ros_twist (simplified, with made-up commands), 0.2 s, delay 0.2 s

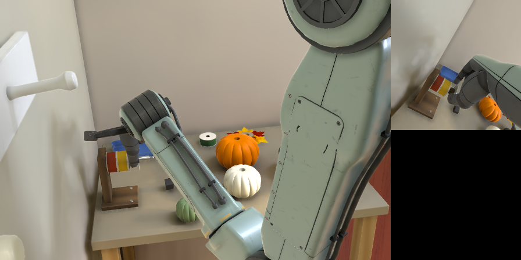R 642 2 131, 35 -7 -94, 84 -41 34, 18, tips 20 30 148, 20 82 150, 8 52 90, -13 48 80. Camera -188 354 613, 76 -48 -44, -55 -83 -5

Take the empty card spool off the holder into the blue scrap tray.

twist: {linear: {x: 0.011, y: -0.002, z: -0.027}, angular: {x: 0.00, y: 0.00, z: 0.00}}
gripper: {position: 0.013}
thumb: {thumb_x: -0.001, thumb_y: 0.019, thumb_z: 0.000}
index: {index_x: 0.002, index_y: -0.021, index_z: 0.000}
middle: {middle_x: 0.000, middle_y: 0.000, middle_z: 0.000}
ring: {ring_x: 0.000, ring_y: 0.000, ring_z: 0.000}
